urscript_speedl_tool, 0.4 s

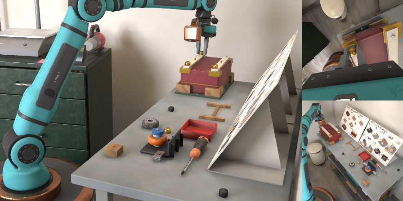R 238 396 1824, 0 100 0, 85 0 -53, 23. Camera 1329, 0 33 94, 100 -1 0

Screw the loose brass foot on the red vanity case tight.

speedl(in_tool([-0.001, 0.000, -0.001, -0.01, 0.00, -0.02]), a=5)
rq_move(167)
